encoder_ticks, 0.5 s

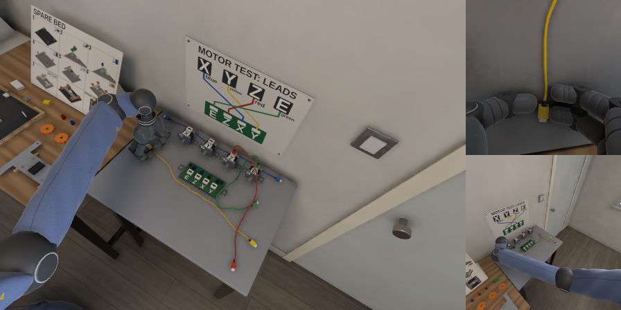R joints 35 -4 -19 60 65 -99 152, 892 -120 0, -1 1 -100, -95 31 1, 15, tips 0 -19 156, 15 18 158, -15 19 158. Torso joints 944. Base. Camera 493 -522 838, 54 12 -83, 43 -89 15
2445,2005,1828,2728,2782,918,3773,15,0,-19,156,15,18,158,-15,19,158,944,0,0,2048

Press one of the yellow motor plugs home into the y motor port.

2447,2006,1824,2727,2788,917,3770,23,0,-22,159,15,21,161,-15,21,161,944,0,0,2048
